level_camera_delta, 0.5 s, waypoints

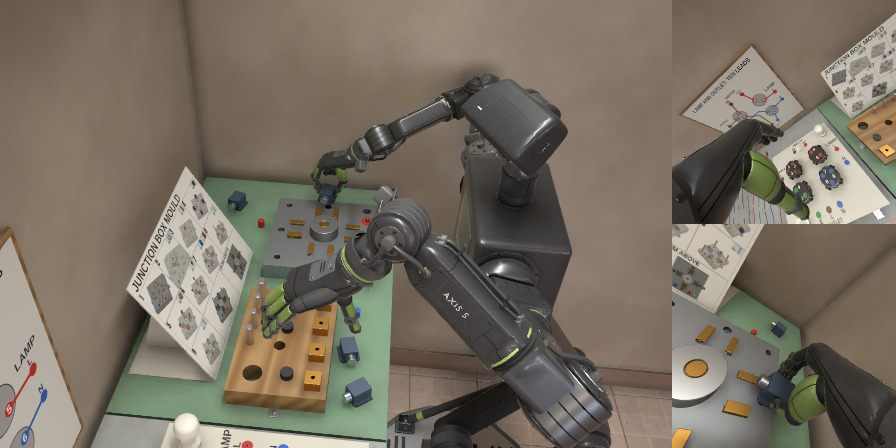R 9 1070 1455, -14 99 4, -95 -14 29, 28, tips 15 24 124, 24 67 126, 7 67 125, -10 43 56, -22 42 51. L -11 701 634, 0 100 0, 100 0 -10, 96, tips 15 12 123, 21 -106 124, 4 -106 125, -13 -107 122, -28 -104 102. Base. Camera 1173, 2 63 77, 100 -3 0

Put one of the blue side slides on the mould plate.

R507514502500501499485t504532489i498483494m498485493r500500500l501499501 L499500500500500500500 B500500500
